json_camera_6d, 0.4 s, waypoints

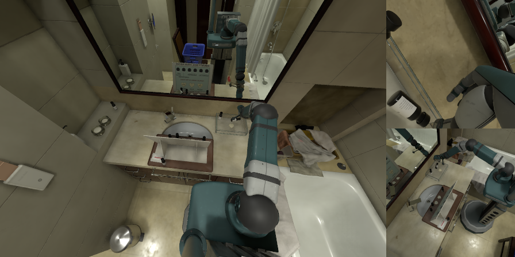R 403 -121 1101, 29 40 87, -2 -90 43, 22, tips 15 21 124, 15 72 125, 6 43 74. Base. Head 8 55. Camera 1755, 0 -57 -82
{"arm": {"position": [0.403, -0.121, 1.101], "rotation": [-0.956, 0.143, 0.257, -0.021, -0.905, 0.425], "gripper": 0.022, "thumb": [0.015, 0.021, 0.124], "index": [0.015, 0.072, 0.125], "middle": [0.006, 0.043, 0.074]}, "base": [0.000, 0.000, 0.000], "head": [0.140, 0.959]}

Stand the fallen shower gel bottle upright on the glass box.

{"arm": {"position": [0.404, -0.095, 1.140], "rotation": [-0.886, 0.334, 0.323, -0.184, -0.891, 0.415], "gripper": 0.022, "thumb": [0.015, 0.021, 0.124], "index": [0.015, 0.073, 0.125], "middle": [0.006, 0.044, 0.074]}, "base": [0.000, 0.000, 0.000], "head": [0.140, 0.957]}
